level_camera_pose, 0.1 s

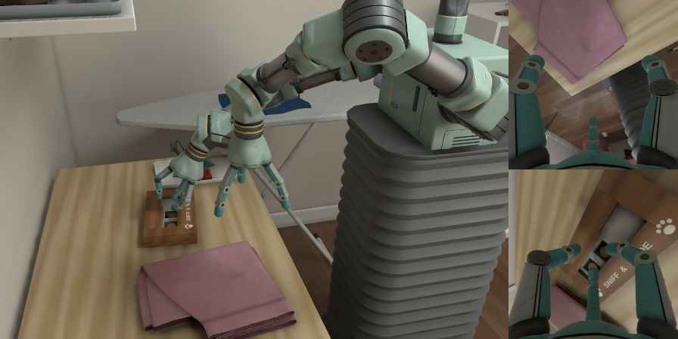R -229 709 1107, -49 87 -7, 86 50 13, 42, tips 0 -29 147, 26 15 146, -25 15 147. L -9 549 868, 0 100 0, -21 0 98, 142, tips 0 82 147, 71 -41 147, -71 -41 147. Base. Camera 1568, 0 49 87, 100 -1 0
R443677527451587493586550513042t500500500i500500500m500500500 L498637467500600500479500598142t500500500i500500500m500500500 B500500500

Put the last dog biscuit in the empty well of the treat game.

R440679531457590499589542515059t500491500i507504500m492504500
